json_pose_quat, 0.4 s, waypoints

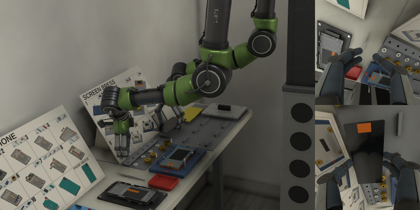R 476 -154 855, -2 0 -100, -99 11 2, 69, tips 0 -43 145, 12 43 147, -12 43 147. L 465 207 893, 0 0 -100, 31 -95 0, 23, tips 0 21 146, 12 -20 147, -12 -20 147. Base. Camera -354 1346 1599, 47 -80 -36, -87 -48 -8
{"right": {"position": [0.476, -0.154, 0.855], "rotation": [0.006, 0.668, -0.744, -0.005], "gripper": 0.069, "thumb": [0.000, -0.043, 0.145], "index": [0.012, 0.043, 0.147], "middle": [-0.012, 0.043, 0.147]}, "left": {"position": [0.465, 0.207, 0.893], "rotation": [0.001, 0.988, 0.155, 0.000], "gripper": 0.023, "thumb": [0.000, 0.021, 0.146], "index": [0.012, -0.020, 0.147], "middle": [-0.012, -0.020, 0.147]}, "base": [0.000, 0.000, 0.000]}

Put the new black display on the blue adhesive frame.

{"right": {"position": [0.448, -0.112, 0.885], "rotation": [0.029, 0.417, -0.908, -0.029], "gripper": 0.054, "thumb": [0.000, -0.040, 0.145], "middle": [-0.012, 0.041, 0.147]}, "left": {"position": [0.466, 0.207, 0.893], "rotation": [-0.001, 0.989, 0.150, 0.001], "gripper": 0.022, "thumb": [0.000, 0.019, 0.145], "index": [0.012, -0.019, 0.147]}, "base": [0.001, 0.000, -0.001]}
